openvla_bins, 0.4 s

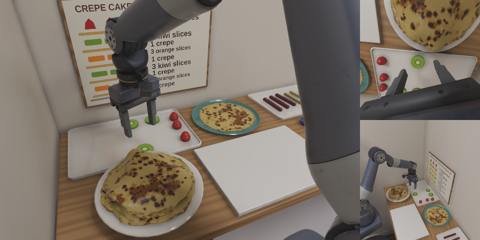R -100 15 593, 3 84 55, -72 40 -57, 64. Base. Camera 437, -1 -85 -53

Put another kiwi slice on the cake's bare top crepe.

129 156 165 125 136 139 149 128 128 128
